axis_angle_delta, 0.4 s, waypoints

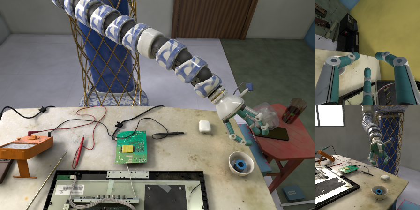R 826 630 210, 60 68 -41, 78 -42 46, 45, tips 0 -30 146, 26 15 147, -27 16 147. Camera 1216 318 749, -68 2 -73, 0 100 2

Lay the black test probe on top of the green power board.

position: 0.0 0.0 0.1; gripper: 10.9; thumb: 0.0 -3.7 0.4; index: 3.5 2.1 0.2; middle: -3.0 1.7 0.2
